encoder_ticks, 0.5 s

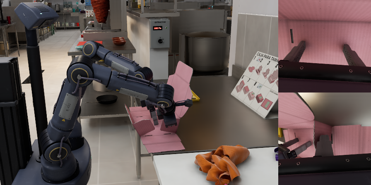R joints -19 24 -26 86 34 63 -18, 540 -136 862, 24 62 -75, 6 -78 -62, 0. L joints -27 31 4 89 -29 63 43, 495 39 817, 22 0 -98, 1 -100 0, 90. Torso joints 277. Base. Camera 293 -1349 1366, 9 95 -28, 99 -10 -2
1830,2326,1749,3023,2439,2764,1839,0,1736,2397,2091,3056,1718,2763,2536,90,277,0,0,2048

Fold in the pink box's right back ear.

1783,2354,1770,3089,2539,2605,1810,0,1740,2401,2090,3063,1720,2755,2537,90,277,0,0,2048
